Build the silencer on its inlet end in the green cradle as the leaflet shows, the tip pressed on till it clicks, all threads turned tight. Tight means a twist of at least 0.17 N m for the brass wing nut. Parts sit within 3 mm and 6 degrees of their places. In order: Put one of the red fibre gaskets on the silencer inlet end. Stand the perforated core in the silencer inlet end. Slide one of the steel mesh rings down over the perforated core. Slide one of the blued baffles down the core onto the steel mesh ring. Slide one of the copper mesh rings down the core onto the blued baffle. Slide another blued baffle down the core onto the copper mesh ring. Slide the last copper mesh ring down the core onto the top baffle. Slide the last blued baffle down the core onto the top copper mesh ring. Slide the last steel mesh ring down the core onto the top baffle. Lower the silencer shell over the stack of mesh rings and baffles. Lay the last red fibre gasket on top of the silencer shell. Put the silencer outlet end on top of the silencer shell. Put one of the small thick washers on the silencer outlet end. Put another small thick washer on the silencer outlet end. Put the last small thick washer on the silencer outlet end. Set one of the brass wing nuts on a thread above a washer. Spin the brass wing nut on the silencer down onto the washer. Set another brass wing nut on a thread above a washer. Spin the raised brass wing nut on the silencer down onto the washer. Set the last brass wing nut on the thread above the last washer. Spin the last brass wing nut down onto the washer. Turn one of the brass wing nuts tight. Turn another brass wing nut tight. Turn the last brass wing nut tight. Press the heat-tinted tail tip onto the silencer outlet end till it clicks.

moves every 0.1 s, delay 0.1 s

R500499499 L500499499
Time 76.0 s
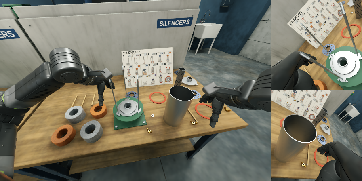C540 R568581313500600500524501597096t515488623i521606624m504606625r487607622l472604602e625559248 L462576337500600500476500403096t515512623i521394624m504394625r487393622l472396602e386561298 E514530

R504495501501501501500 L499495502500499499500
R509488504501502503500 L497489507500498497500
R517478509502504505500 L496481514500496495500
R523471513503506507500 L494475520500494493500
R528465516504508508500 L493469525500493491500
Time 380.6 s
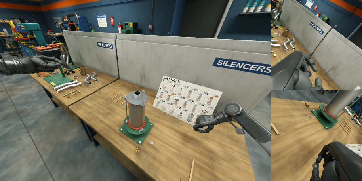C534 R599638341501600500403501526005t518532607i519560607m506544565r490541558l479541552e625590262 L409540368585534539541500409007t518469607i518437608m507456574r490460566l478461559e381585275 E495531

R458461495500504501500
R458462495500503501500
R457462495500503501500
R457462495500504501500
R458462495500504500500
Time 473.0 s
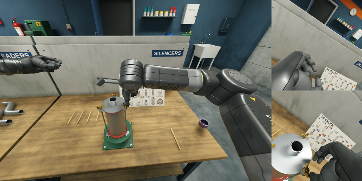C534 R489579343498600501492499600029t515526624i524570626m506570625r490541565l479539560e571541316 L410540367585534539541500409007t518469607i518437608m507456574r490460566l478461559e381585275 E495531

R484499509t501498500
R491499516t502499500
R497499513
Rt503505499
Rt503508499
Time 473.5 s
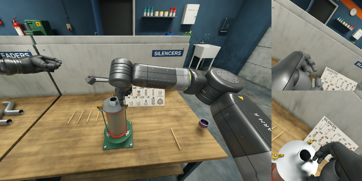C534 R482579346499600500492500600037t513517625i524570626m506570625r490541565l479539560e564541317 L410540368585534539542500409007t518469607i518437608m507456574r490460566l478461559e381585275 E495531

Rt503510499
Rt503511499
Rt503512499 Lt500501501i499499502
Rt502512498 Lt500507509i497491511
Rt501512498 Lt501519517i497475517
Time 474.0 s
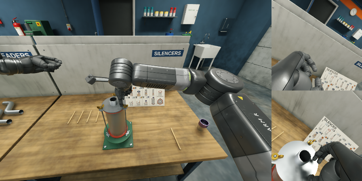C534 R482579346499600500492500600035t516520625i524570626m506570625r490541565l479539560e564541317 L410540368585534539541500409009t518469607i518436610m507456574r490460566l478461559e381585276 E495531

Lt501534515i498466512
Rt500511498 Lt500533507i500473504
Lt497523500i500484498
hold
Rt499510498 Li500497499
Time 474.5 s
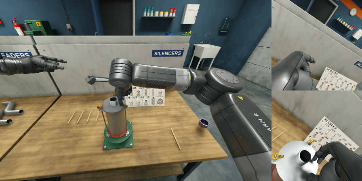C534 R482580346499600500492500600032t516523624i524570626m506570625r490541565l479539560e564541317 L410540368585534539541500409067t518508624i515397625m507456574r490460566l478461559e382585276 E495531

hold
Rt499510498
R503497501 L502499499t499498501i500504502
R504494500 L505498496499500502500t499492501i500511502
R504490499 L509498493498500504500t499488501i500511501
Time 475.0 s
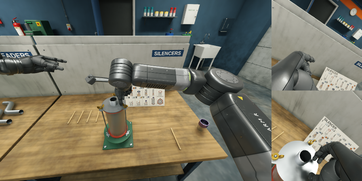C534 R482579346499600500492500600030t516524624i524570626m506570625r490541565l479539560e564541317 L410541368585534539541500409069t515511623i515398625m507456574r490460566l478461559e381585276 E495531

R504484499t498509498 L513497490498501506500t500487501i500512500
R506480500500501500500t497505499 L517498487497501508500i500511500
R512478502500501502500t498501500 L520497484497501510500i500512500
R520479503500502503500t500493501 L523496481496501511500t500498498i500512500
R529483506501503504500t500492501e526495494 L525497480495501512500t500493499i500511500
